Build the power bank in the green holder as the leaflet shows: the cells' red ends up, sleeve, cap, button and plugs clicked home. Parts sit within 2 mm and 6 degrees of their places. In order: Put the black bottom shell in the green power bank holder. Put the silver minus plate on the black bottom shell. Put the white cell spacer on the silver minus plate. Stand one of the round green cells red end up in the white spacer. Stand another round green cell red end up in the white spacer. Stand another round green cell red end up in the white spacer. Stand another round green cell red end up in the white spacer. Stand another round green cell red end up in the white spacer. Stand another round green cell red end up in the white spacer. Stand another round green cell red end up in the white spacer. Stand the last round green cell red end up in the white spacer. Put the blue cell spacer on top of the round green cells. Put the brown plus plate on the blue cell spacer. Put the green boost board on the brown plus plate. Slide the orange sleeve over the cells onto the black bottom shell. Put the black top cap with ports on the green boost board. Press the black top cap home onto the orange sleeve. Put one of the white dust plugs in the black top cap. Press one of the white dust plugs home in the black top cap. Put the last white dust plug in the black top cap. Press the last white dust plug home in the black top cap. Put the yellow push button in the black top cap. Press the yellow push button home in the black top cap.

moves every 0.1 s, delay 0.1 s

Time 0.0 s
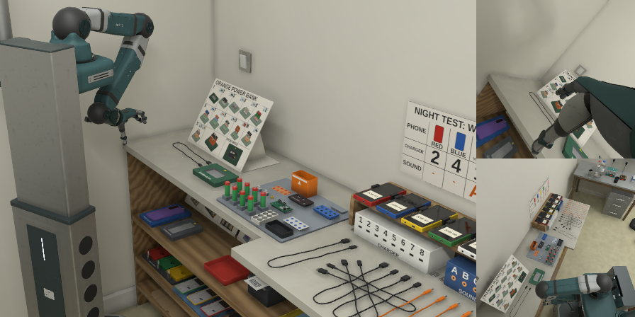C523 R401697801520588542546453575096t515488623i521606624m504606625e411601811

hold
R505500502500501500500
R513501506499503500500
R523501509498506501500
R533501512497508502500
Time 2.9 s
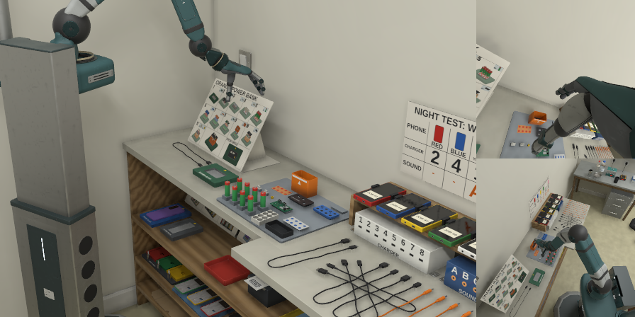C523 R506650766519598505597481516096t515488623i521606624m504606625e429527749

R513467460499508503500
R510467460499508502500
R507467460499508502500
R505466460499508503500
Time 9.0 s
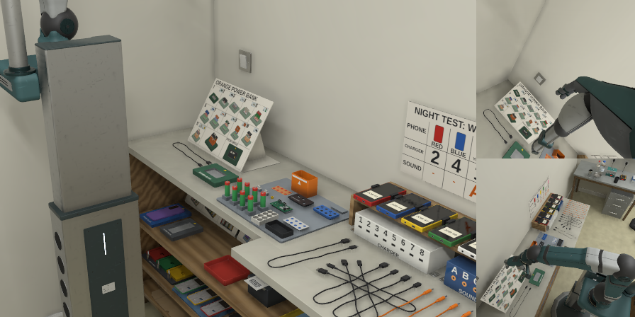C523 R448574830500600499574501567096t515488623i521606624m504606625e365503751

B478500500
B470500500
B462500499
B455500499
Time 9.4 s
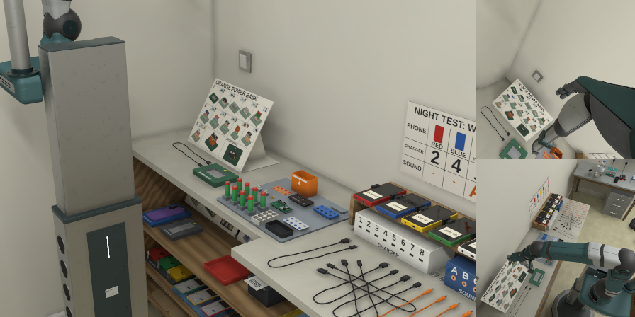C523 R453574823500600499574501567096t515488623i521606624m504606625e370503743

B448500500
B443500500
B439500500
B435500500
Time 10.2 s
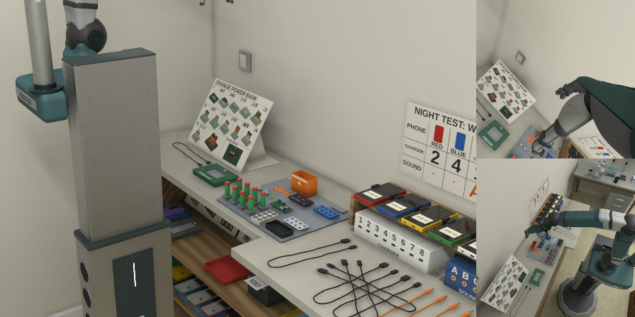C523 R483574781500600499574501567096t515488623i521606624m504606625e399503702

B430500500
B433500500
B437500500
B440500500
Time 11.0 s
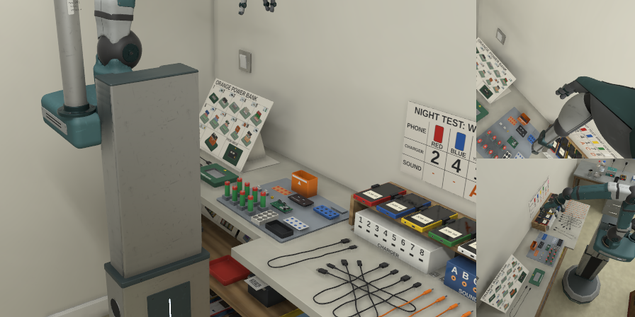C523 R514574736500600500574500567096t515488623i521606624m504606625e430503657

B473500500
B482500500
B490500500
hold
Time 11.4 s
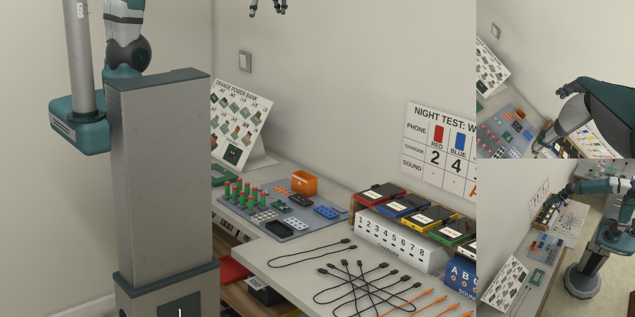C523 R520574727500600500574500567096t515488623i521606624m504606625e437503647

hold
hold
hold
hold
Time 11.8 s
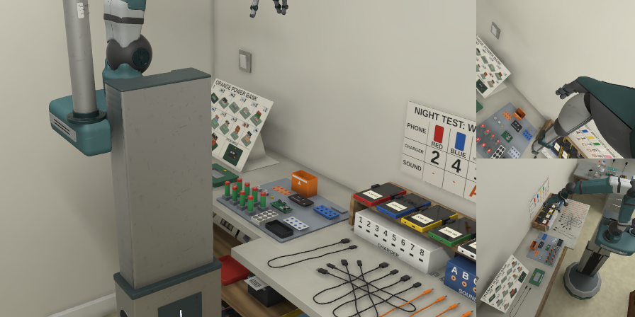C523 R521574726500600499574501567096t515488623i521606624m504606625e438503647

R500501500
R499504501e500504500
R500508500e500508500
R500511500e500512500
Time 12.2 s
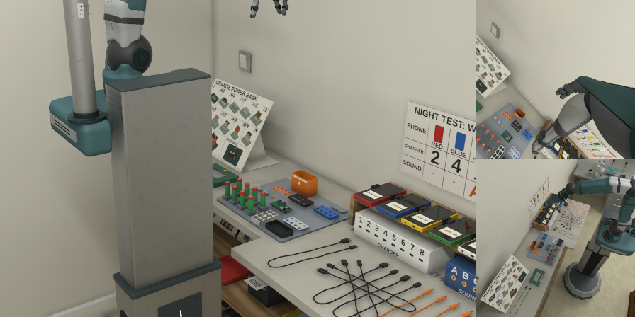C523 R521575726500600500574500567096t515488623i521606624m504606625e438503647

R500514500e500516500
R500519500e500520500
R500522500e500521500
R500525500e501521501
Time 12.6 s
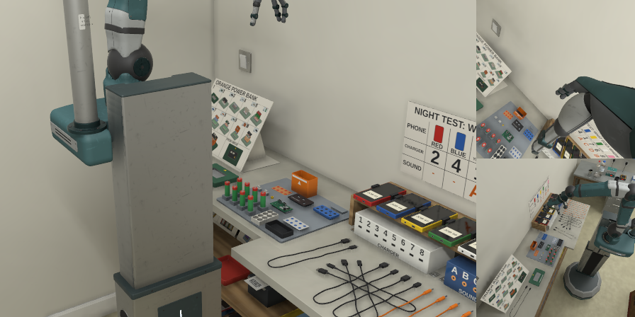C523 R521582726500600499574501567096t515488623i521606624m504606625e438510647

R500525500e501521501
R500524500e500521500
R500522500e500521500
R500521500e500521500
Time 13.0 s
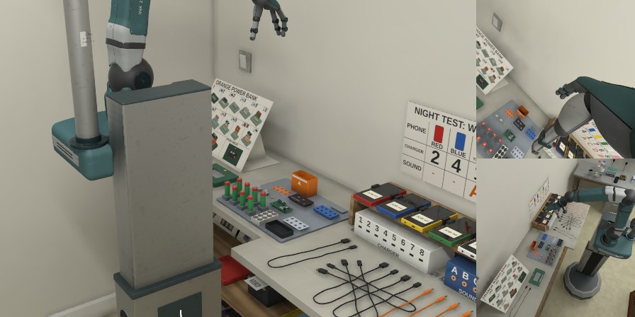C523 R521591726500600499574501567096t515488623i521606624m504606625e438519647

R500521500e500521500
R500520500e500521500
R500520500e500521500
R500521500e500521500
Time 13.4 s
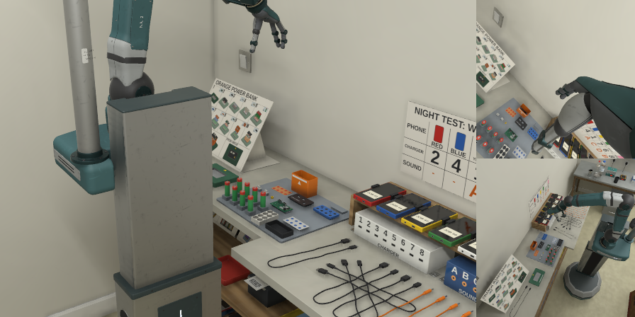C523 R521602726500600499574501567096t515488623i521606624m504606625e438528647

R500521500e500521500
R500520500e500521500
R500521500e500521500
R500520500e500521500
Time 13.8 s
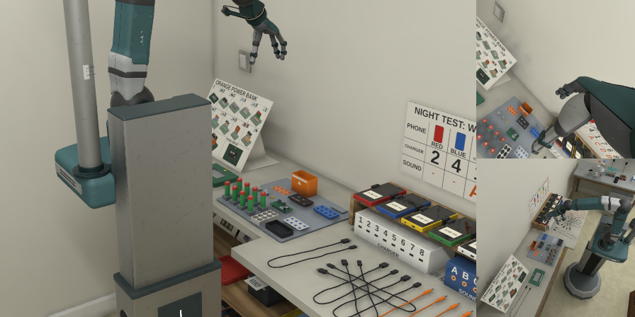C523 R521611726500600499574501567096t515488623i521606624m504606625e438537647

R500519500e500521500
R500521500e500521500
R500521500e500521500
R500521500e500521500
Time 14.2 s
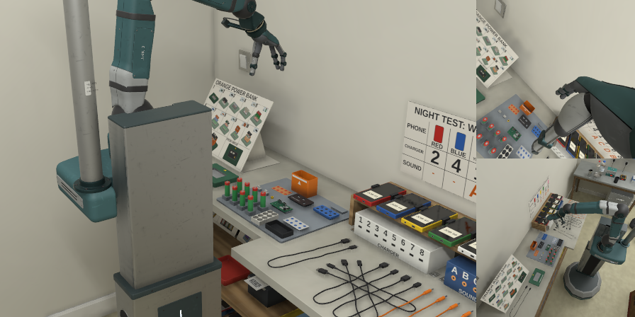C523 R521620726500600500574500567096t515488623i521606624m504606625e438546647

R500521500e500521500
R500520500e500521500
R500520500e500521500
R500520500e500521500
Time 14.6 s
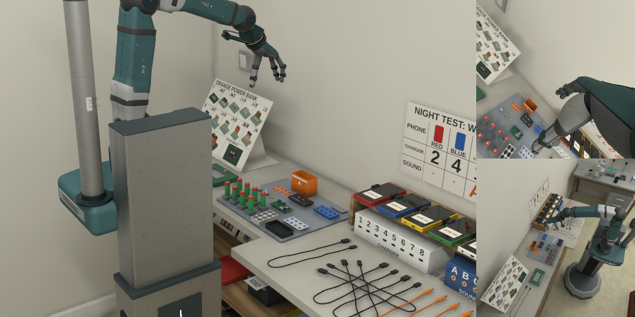C523 R521629726500600499574501567096t515488623i521606624m504606625e438556647

R500522500e500521500
R500521500e500521500
R500522500e500521500
R500520500e500521500
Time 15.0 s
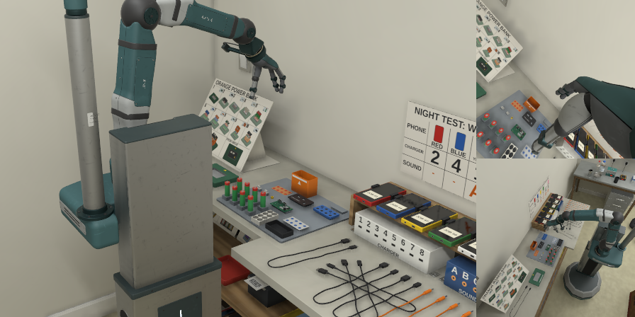C523 R521638726500600499574501567096t515488623i521606624m504606625e438565647

R500521500e500521500
R500520500e500521500
R500520500e500521500
R500517500e499521499
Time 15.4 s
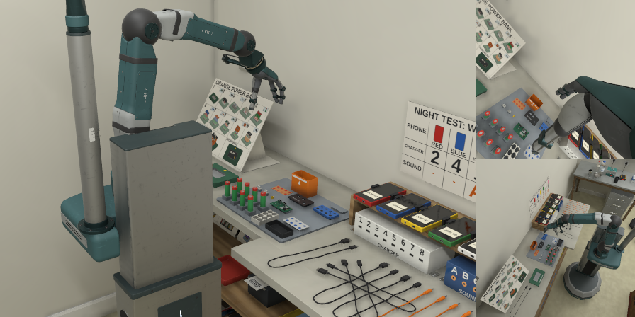C523 R521646726500600499574501567096t515488623i521606624m504606625e438574647

R500513500e499519499
R500509499e499512499
R500505500e500505500
R500502500
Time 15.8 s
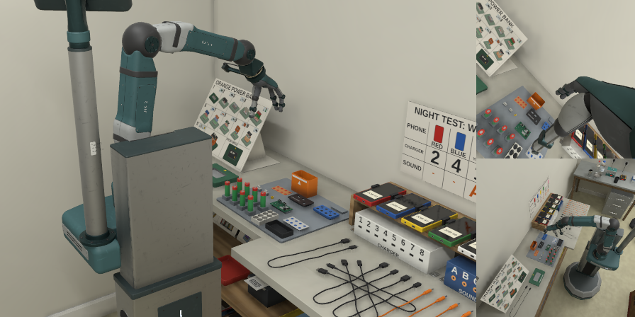C523 R521653726500600499574500567096t515488623i521606624m504606625e438581647

hold
hold
R503512508497496500500t500510501i500490501m500489500
R506524518494492500500t500512501i500488501m500488500
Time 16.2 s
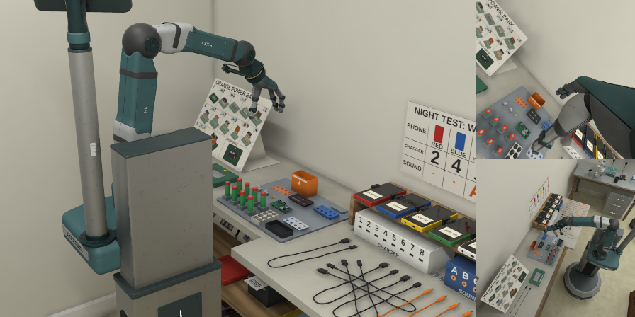C523 R521654726500600499574501567096t515488623i521605624m504606625e438582647

R509534526492489501500t500513501i500487500m500488500
R510539530491487501500t500512500i500489500m500488500
R510541532491486501500t500512500i500488500m500488500
R510542533491486501500t500505500i500494500m500490500
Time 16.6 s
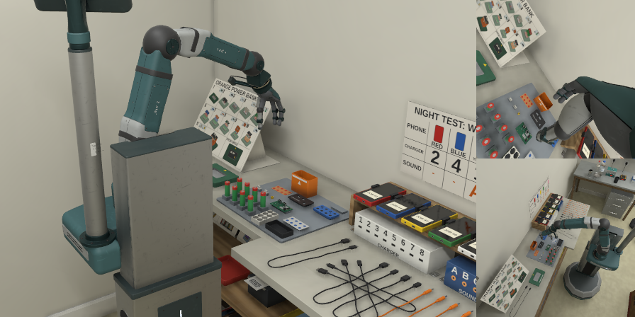C523 R525669737500599486561511578069t515505625i521588625m504589625e449585658

R509543533491486501500t500505500i500495500m500495500
R509542532492486501500i500498500m500499500
R509541532492486501500t500512499i500492499m500497499
R509541531492486501500t500502500i500498500m500498500
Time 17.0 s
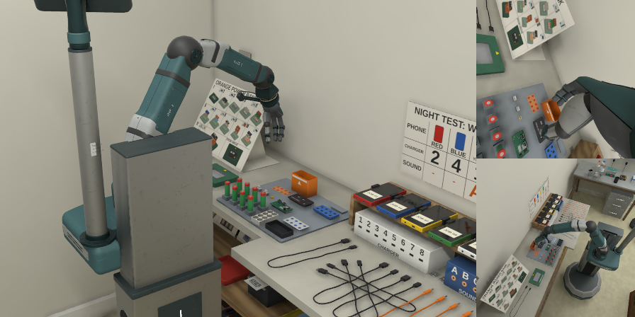C523 R529686750502596473543524587056t515511624i521581625m504582625e462595675

R508535526494489500500i500501500m500499500
R505525519496492500500
R502512509498495500500
R500504503
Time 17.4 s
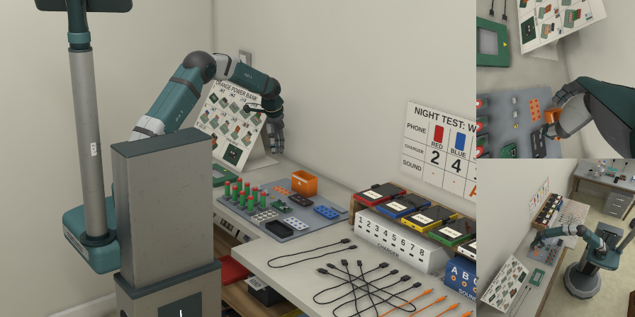C523 R533700760505593465529533590053t515513624i521581625m504581625e471608688

hold
hold
R503500488499505502500
R507500474497510505500
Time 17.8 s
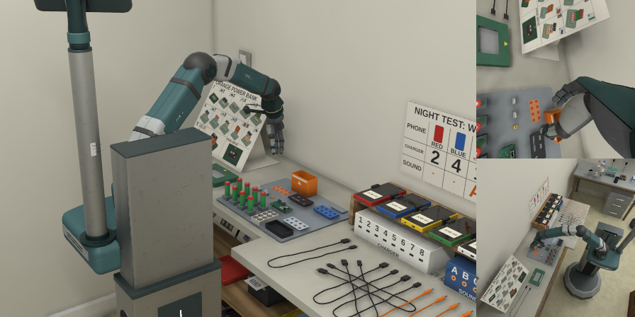C523 R533700760505593464529533590053t515513624i521581625m504581625e471609689

R509500466496513507500
R509501463496514507500
R509502462496515507500
R510501460495515507500
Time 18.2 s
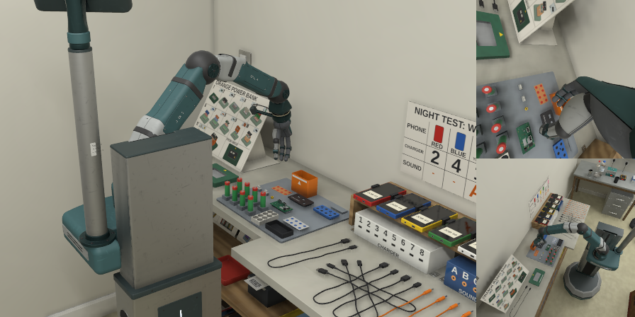C523 R536700745489591460542541581053t515513624i521581625m504581625e474607684

R511501460495515508500
R511502461495516507500
R510502461496516507500
R510501460496516507500
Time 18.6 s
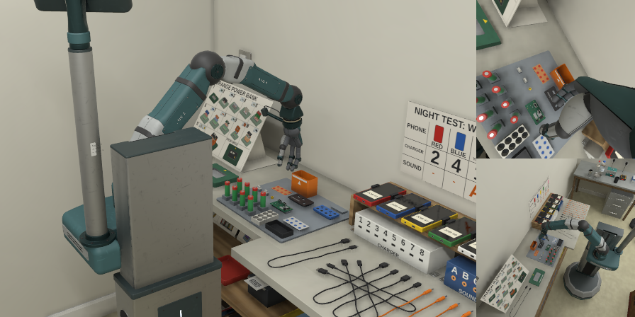C523 R539701728470586459555551566053t515513624i521581625m504581625e478606678

R510502460495516508500
R510502460495517508500
R510502460496517507500
R509502460496517507500
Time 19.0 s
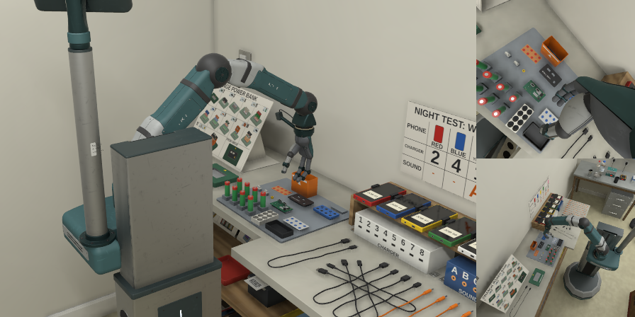C523 R543701711451579464563561547053t515513624i521581625m504581625e482606672

R509502460496517507500
R509502461496517507500
R508501466496515507500
R506501473497512506500
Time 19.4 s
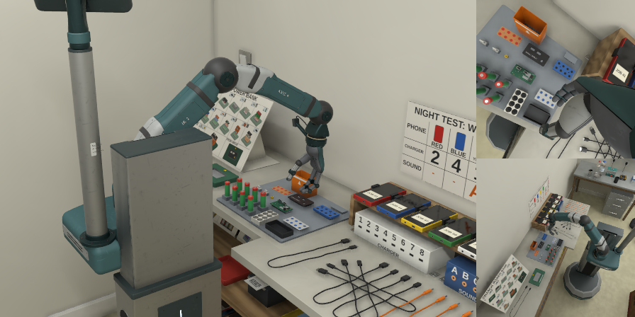C523 R546702694435571474566570526053t515513624i521581625m504581625e487608666

R503501485498507503500
hold
hold
hold
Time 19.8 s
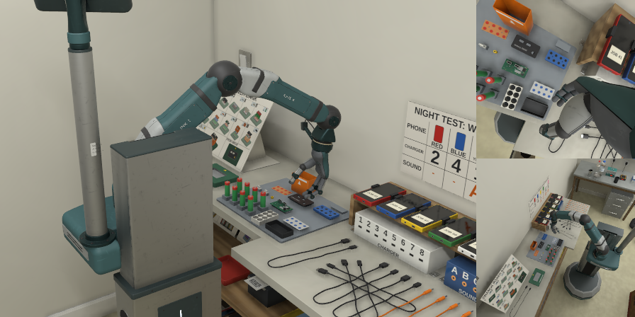C523 R547702688430568478565573519053t515513624i521581625m504581625e490609662

hold
hold
R502500502501502496500
R504501505502505492500
R505502507503507489500
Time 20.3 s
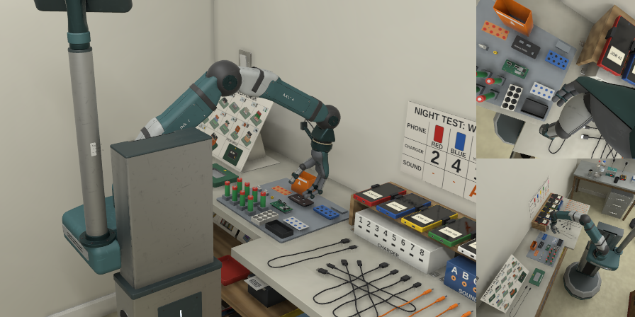C523 R548702689431569479567572518053t515513624i521581625m504581625e489609662

R507502509504508487500
R508502509505509486500
R507502509506509486500
R507503509506509487500
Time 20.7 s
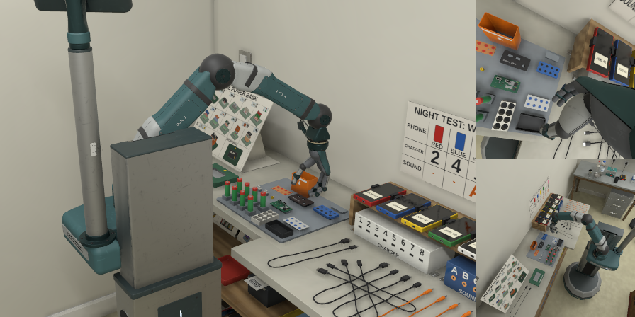C523 R551703693441580489579560514053t515513624i521581625m504581625e485604661

R507503509507509487500
R507503509507509487500
R507503509508508487500
R507504509509508487500
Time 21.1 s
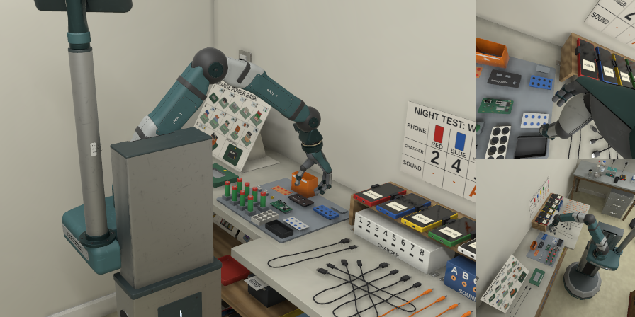C523 R555705697460591506591540507053t515513624i521581625m504581625e480600660

R506504509509508487500
R506504509510508488500
R507504508510508489500
R506503507508506491500
